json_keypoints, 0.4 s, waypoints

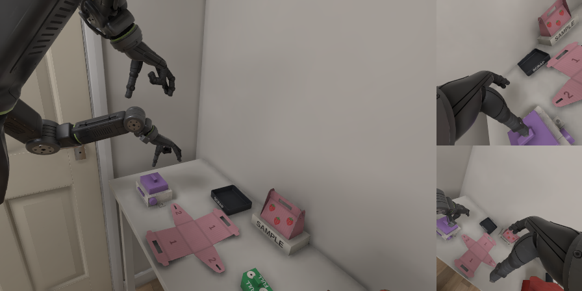R 411 -13 487, 0 0 -100, 100 0 0, 81, tips 13 -11 103, 20 89 104, 5 90 105, -8 34 56, -18 32 51. L 566 182 167, 5 -5 -100, -99 15 -5, 81, tips 13 11 103, 20 -89 104, 5 -90 105, -9 -33 56, -18 -32 50. Base. Camera 149 -573 639, 60 68 -42, 77 -63 9
{"right": {"points": [411.3, -13.0, 606.5, 360.7, -13.0, 486.7, 461.3, -13.1, 486.4], "thumb": [12.6, -10.6, 103.2], "index": [19.8, 88.9, 104.3], "middle": [5.2, 89.6, 105.3], "ring": [-8.5, 33.5, 55.6], "little": [-17.8, 32.4, 50.5]}, "left": {"points": [560.9, 188.2, 286.6, 516.7, 189.8, 164.2, 615.9, 174.3, 169.5], "thumb": [12.7, 10.6, 103.2], "index": [19.8, -88.9, 104.3], "middle": [5.3, -89.5, 105.3], "ring": [-8.5, -33.3, 56.2], "little": [-18.1, -32.4, 50.5]}, "base": [0.0, 0.0, 0.000]}

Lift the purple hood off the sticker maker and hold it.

{"right": {"points": [411.0, -12.9, 606.8, 360.6, -12.9, 486.8, 461.2, -12.9, 486.7], "thumb": [12.5, -10.3, 103.3], "index": [19.9, 89.0, 104.3], "middle": [5.3, 89.6, 105.3], "ring": [-8.5, 33.4, 56.0], "little": [-18.1, 32.1, 50.9]}, "left": {"points": [534.8, 224.7, 238.1, 484.4, 228.3, 118.1, 584.8, 221.5, 118.0], "thumb": [12.6, 10.3, 103.3], "index": [19.9, -89.0, 104.3], "middle": [4.8, -89.5, 105.3], "ring": [-8.5, -33.4, 56.1], "little": [-17.9, -32.3, 50.4]}}
